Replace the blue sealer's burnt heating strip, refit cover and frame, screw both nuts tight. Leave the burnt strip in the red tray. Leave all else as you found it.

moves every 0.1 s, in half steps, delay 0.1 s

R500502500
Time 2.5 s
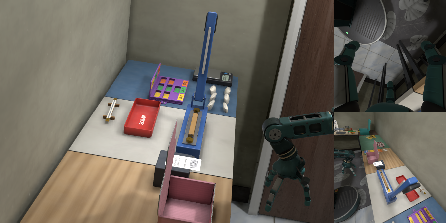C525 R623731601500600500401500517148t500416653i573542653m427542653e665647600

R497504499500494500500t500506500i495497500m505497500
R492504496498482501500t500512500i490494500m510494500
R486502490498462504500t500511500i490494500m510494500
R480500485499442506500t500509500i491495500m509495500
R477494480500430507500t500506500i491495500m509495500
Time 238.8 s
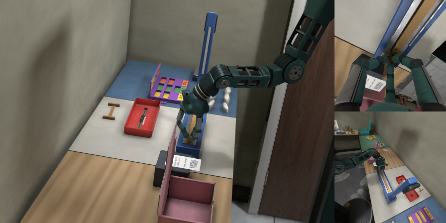C525 R547710652500600500598500478013t500485652i513508652m487508652e624645672

R500516500500610500500i501500500
R500514500500618498500t500499501
R500514500500620496500m499500501
R500512500500622496500i501500501
R502510500502622498500
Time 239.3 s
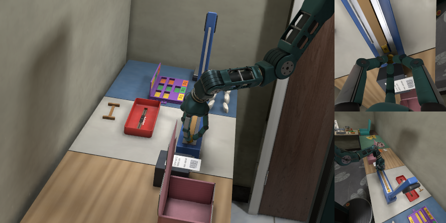C525 R547710652499600499531499405013t500485652i513508652m487507652e608636663

R502500502502580498500
R502484502502496496500
R502470500500430498500t500499501i500500501
R504478500500400500500
R506496504502388500500i499500500
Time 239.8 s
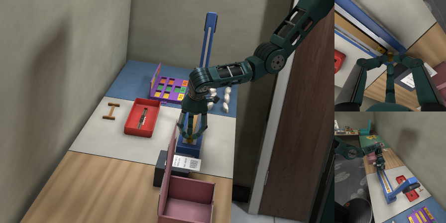C525 R547706651500600499521499402015t500484653i514508653m486508653e611638664

R504508504502384500500t500501499
R500512500500384500500
R498512500500388502500
R498510500498394502500
R500514502498450502500
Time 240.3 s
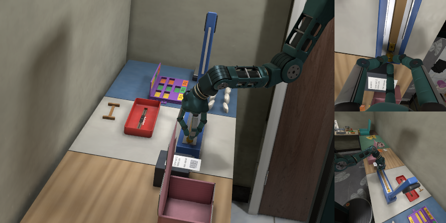C525 R547708652501600500596499472014t500485652i514508653m486508653e625646673

R500522502500532502500
R502524498500586498500
R502518498500608498500t500499501
R500514500500618498500
R500514500500620496500
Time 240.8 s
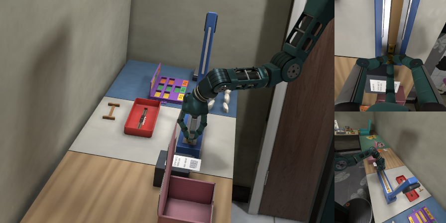C525 R547710652499600499572500431014t500485652i514508653m487508652e617641667

R500512500502620496500i500500499
R500510500502620496500
R502502500500594498500t500498502i499499499
R502488502500514498500
R502472502502442498500t500498502
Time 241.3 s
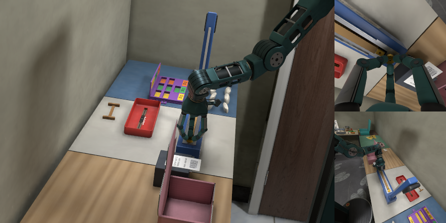C525 R547709652499600499487499401015t500485653i514508652m486508653e603633662

R504474500502404498500t500499500
R506492500500390500500t500501499i500500501
R504508502500384500500
R500512502500382500500
R498512502500386502500
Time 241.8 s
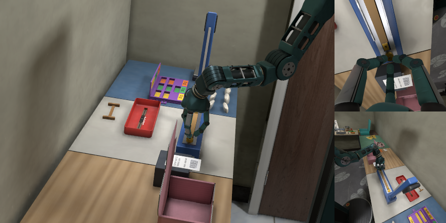C525 R548707652501600500574499432015t500484653i514508653m486508653e620643669

R500512500500394502500
R500508500500418502500
R500502502500458502500
hold
hold
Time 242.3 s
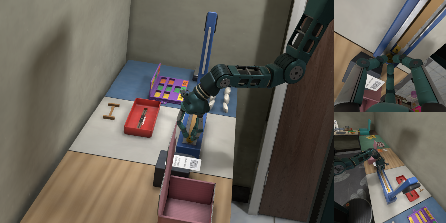C525 R547709652500600501600501496015t500484653i513508653m486508653e626646675

hold
hold
R500514500500540498500
R502526500498582498500
R500520500500602500500
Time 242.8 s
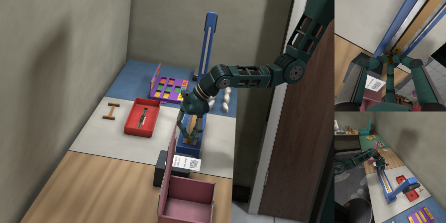C525 R547710652500600500597500476014t500486652i514508653m486508653e624645672

R502516500500612498500m501500500
R500514500500618496500
R500514500500620496500t500498501i499500499
R500512500502620496500
R500508500500618496500
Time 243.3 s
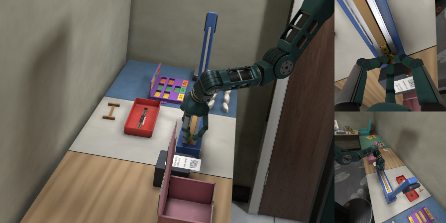C525 R547710652499600499526499403014t500486652i514508652m486508653e607635662

R502496500500564498500
R502480500502478498500t500498502
R502470500500420498500i499500500
R504482500500396500500t500501500
R504500502500386500500t500501499
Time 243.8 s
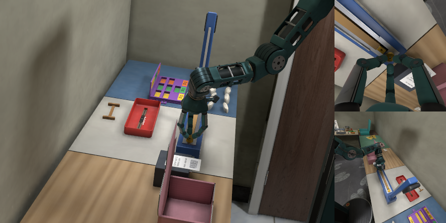C525 R547706652500600499525499403015t500483654i513508652m487508653e612638664

R502510502500382500500
R498512500500384500500
R498512500500390502500
R500510502498400502500
R502516502498466502500
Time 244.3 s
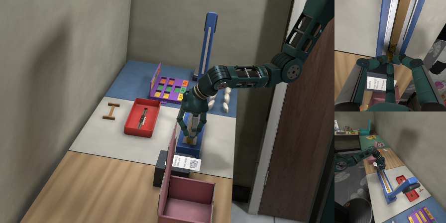C525 R547709652501600500597499475014t500484652i513508652m487508653e625646674

R502524500500546502500
R500522498500592500500
R500518500500610498500
R500514500500618496500m499501501
R498514500502620496500i501500501
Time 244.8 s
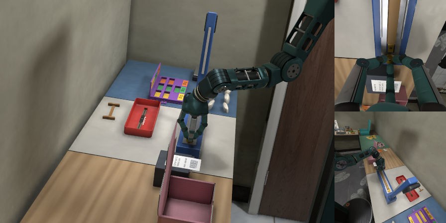C525 R547710652499600499569500428013t500484652i513508652m487507652e616641667

R500512500502622496500
R500510502500622498500
R500500502502580498500
R502484502502496496500m498501502
R502470502500430498500t500500501i500500501m498501501
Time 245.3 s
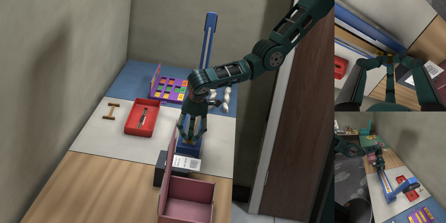C525 R547709652499600500488500401015t500484652i514508653m487508652e603633661

R504478502500400500500m499500500
R506496502502388500500i499500500m501500499
R504508502502384500500
R500512500500384500500t500500499
R498512500500388502500
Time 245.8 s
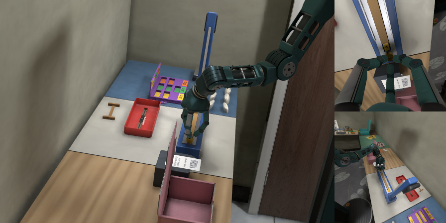C525 R547707652501600500576499436015t500484653i514508653m486508652e621644670

R498512500498394502500
R500514502498450502500
R500522502500532502500
R502524498500584500500
R500516500500608498500
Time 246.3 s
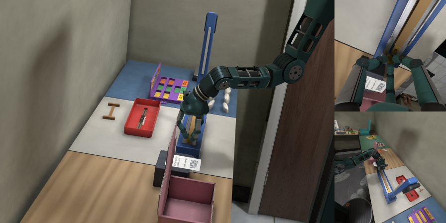C525 R547710652500600500594500465014t500485652i514508653m487508652e622644671

R500514500500618496500t500500501
R500512500502620496500m500500501
R500512500502620498500i500500499
R500510500500620498500
R502502502500594498500t500499501m499500501
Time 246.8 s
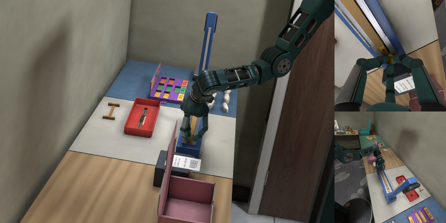C525 R547710652499600499513499401014t500485652i514508653m487507652e604633662

R502486500502514496500
R502470500502442496500i499499500m499500501
R504476500500404500500
R506494502500390500500m501500500
R504506504500384500500
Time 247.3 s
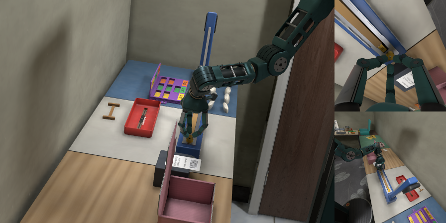C525 R547706651500600499538499407015t500484653i513508652m486508653e614640665

R500512502500382500500
R498514500500386502500
R498512500500394502500
R500506502500418502500
R500502502500458502500
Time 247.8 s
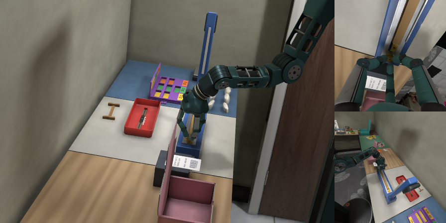C525 R547709652501600500599499485014t500484653i513508652m487508653e626646674

hold
hold
hold
hold
R502512500498540500500
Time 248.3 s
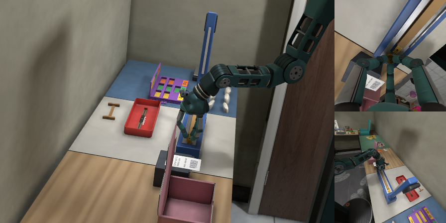C525 R547709652500600500600500496014t500484653i513508652m487508653e626646674

R502524500498582500500
R500520498500602498500
R500516500502612498500
R498514500502618496500i500500501
R500514500500620496500
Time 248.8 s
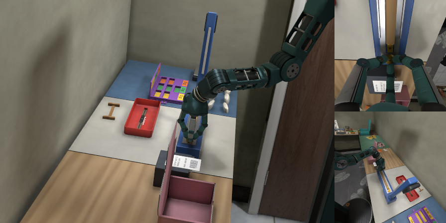C525 R547710652499600499565500424014t500484653i513508652m487508652e615640666

R500512500500620498500m499500500
R500508500500618496500
R500496502502562496500
R500480500502478498500t500500499
R502470500500422498500t500500499
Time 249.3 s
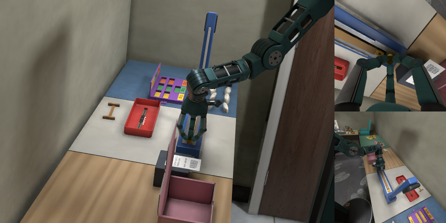C525 R547709652500600500490500400015t500484653i514508653m486508652e604633662

R506482500500396500500
R506500502500386502500
R502510502500382500500
R498512500500384500500
R498512500500390502500
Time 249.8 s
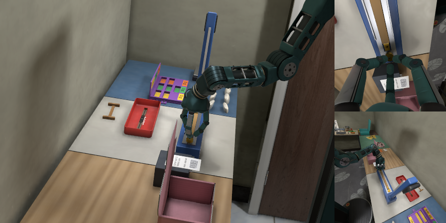C525 R547707652501600500579499439015t500484652i513508653m486508652e621644670

R500512500500400502500
R500516500498466502500
R502524502498546500500
R502522500500592498500
R502518498500610498500
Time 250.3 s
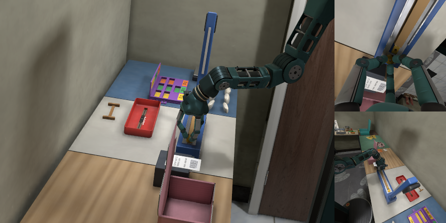C525 R547710652500600499592500462014t500484652i513507652m486508652e621644671

R500514498500618498500t500500501
R500514498502620498500m501499501
R500512498502620498500
R500510498500620498500i501500501
R500500500502582498500
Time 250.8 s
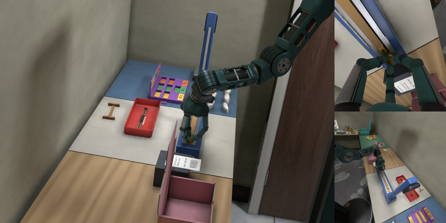C525 R547710652499600499509499400014t500484653i513508652m487508652e603633661

R500486500502498498500
R502472500502434498500
R506476502500404500500
R506494502500390500500
R504508502502384500500
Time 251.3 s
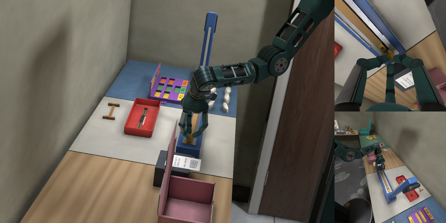C525 R547706652500600499539499408014t500484653i514508653m487508653e614640666

R500512502500384500500
R498512502500388502500
R498512500500394502500
R500516500
R500524502500522502500
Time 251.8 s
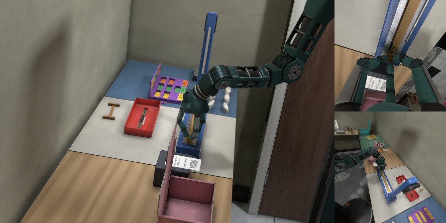C525 R547709652500600500599500485014t500484653i514508653m487508653e625646674

R502528500500580500500
R502524500500608498500i499500500m499500500
R500520502500618496500
R500518502500622496500
R502518502502622496500m498501501
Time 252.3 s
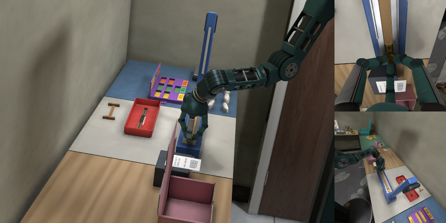C525 R547710652499600499557499418014t500485652i515508653m487507652e613639665

R502514500502620496500i498499500
R504508500502602498500
R504492500502528498500m498501502
R502476500500454498500i498499500
R502470502500416500500m501500500
